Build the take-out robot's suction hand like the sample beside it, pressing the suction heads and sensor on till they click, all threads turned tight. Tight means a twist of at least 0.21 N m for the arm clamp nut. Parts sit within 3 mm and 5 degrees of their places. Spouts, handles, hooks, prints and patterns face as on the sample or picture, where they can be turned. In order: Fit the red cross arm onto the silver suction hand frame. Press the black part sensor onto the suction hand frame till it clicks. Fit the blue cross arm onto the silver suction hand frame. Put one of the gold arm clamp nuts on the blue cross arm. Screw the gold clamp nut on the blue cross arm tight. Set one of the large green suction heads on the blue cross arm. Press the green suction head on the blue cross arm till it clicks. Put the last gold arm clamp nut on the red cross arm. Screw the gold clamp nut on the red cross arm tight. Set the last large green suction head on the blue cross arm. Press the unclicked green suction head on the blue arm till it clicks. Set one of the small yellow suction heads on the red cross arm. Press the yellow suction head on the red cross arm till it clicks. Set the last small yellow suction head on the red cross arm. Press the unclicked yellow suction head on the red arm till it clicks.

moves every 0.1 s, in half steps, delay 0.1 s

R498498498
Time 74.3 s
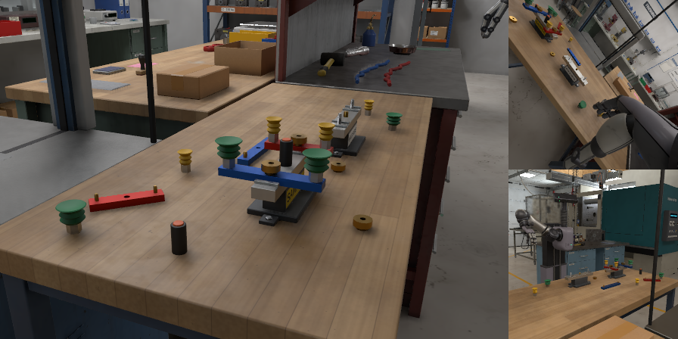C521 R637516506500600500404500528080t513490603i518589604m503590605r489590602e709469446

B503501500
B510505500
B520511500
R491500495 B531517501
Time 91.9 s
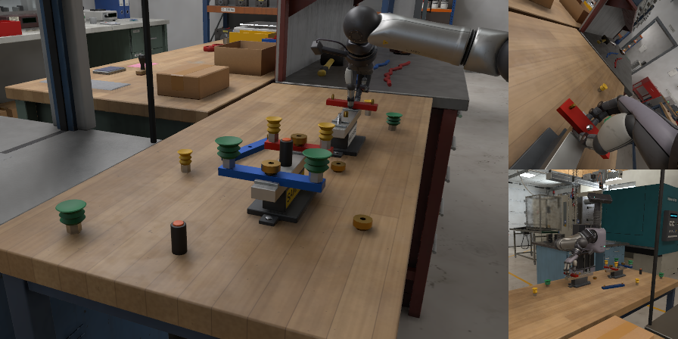C521 R557555512496600502537499593018t512524604i520555605m505555605r492536547e616521452

Rt500499500i500501500m500501500
Rt500498500i500502500m500502500
Rt500497500i500503500m500504500
Rt500496500i500504500m500504500
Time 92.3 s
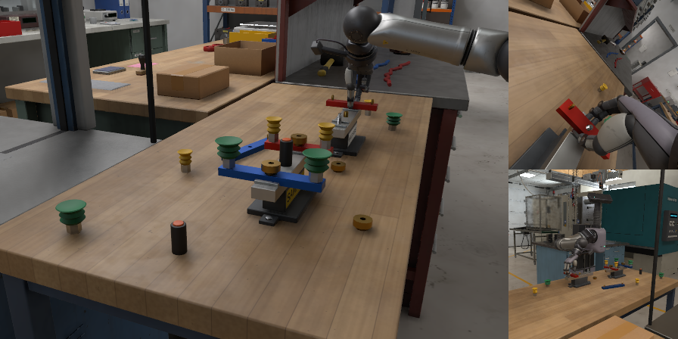C521 R557555512496600502537499593025t512521604i520558606m505559606r492536547e616521452

Rt500495500i500505500m500505500r500499504
Rm500503500
Rt501498500r500499504
Rr500499504
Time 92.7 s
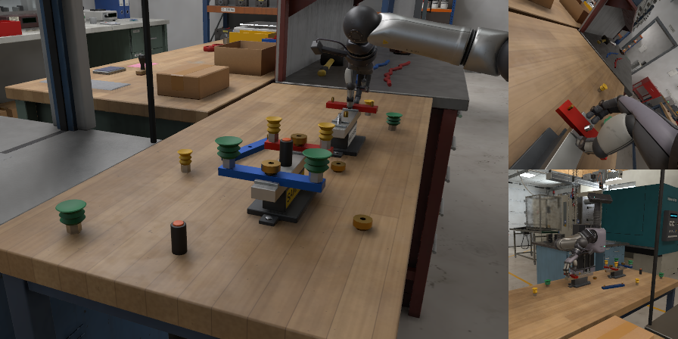C521 R557555512496600502537499593032t512517604i520562606m505562606r492535551e616521452

Rr500499504
Rr500499504
hold
hold
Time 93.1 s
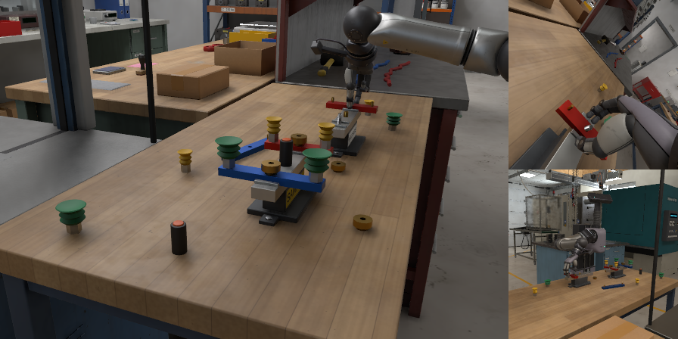C521 R557555512496600502537499593033t513517604i520562606m505562606r492534555e616521452

R499478496t500498501i500501500m500501500
R496456490500498500500
R483432470500494500500t500499500
R469422447500488500500
R453430417500484498500
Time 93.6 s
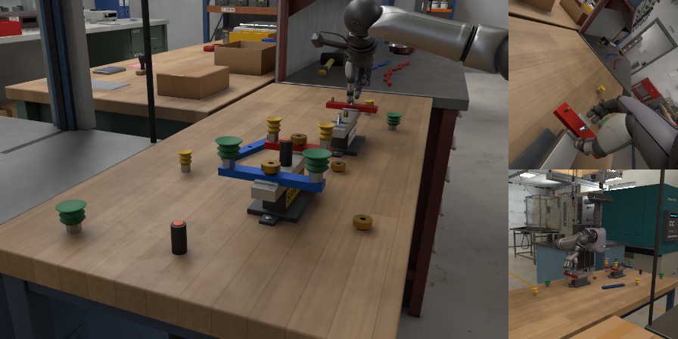C521 R556548510496600502536499593035t513515605i520563606m505563606r492534555e615520452

R442446396500480498500
R433462382500478498500
R430476374500476498500
R429486372500476498500
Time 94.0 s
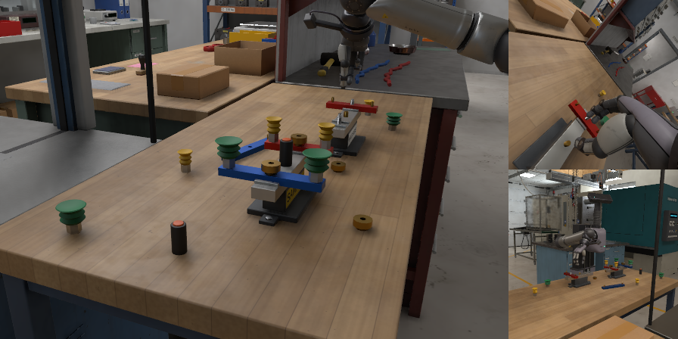C521 R547540494496600502526499597035t513515604i520563606m505563606r492534555e613516453

R427490370498476498500
R427494370498478498500
R427494370498478498500
R427496370498476500500
